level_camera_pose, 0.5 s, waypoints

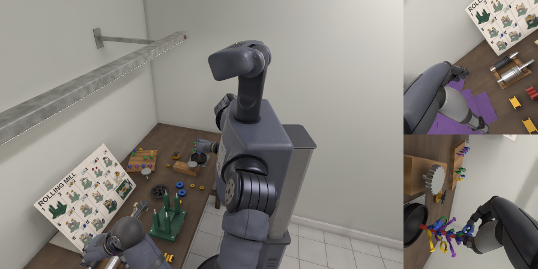R -7 833 1140, -19 42 89, -98 -8 -17, 8, tips 15 31 124, 16 64 125, 7 44 67, -10 41 59, -21 41 54. L -266 692 382, 0 100 0, 96 0 -30, 96, tips 15 12 123, 21 -106 124, 4 -106 125, -13 -107 122, -28 -104 102. Base. Camera 981, 0 55 84, 100 -1 0
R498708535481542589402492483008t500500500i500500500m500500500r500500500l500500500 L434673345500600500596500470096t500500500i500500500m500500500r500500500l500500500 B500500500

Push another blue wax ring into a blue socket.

R498710537473541587404485477000t501505499i501495499l501499501 L433673346
